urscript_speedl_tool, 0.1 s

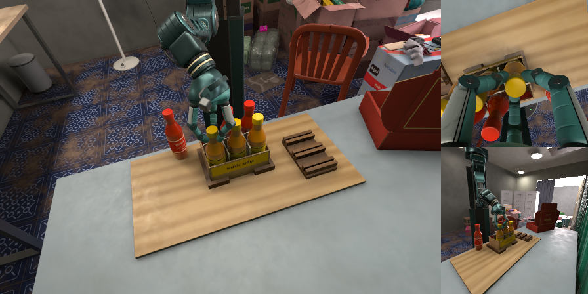R -52 414 405, -2 96 -27, -86 12 50, 22, tips 0 -19 152, 18 10 152, -17 10 152. Base. Camera 1398, -6 75 66, 100 8 0

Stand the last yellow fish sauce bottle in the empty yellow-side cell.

speedl(in_tool([0.000, 0.000, 0.000, 0.00, 0.00, 0.00]), a=5)
rq_move(213)
set_thumb([0.000, -0.013, 0.001])
set_index([0.013, 0.018, 0.004])
set_middle([-0.014, 0.018, 0.005])
set_base([0.000, 0.000, 0.00])
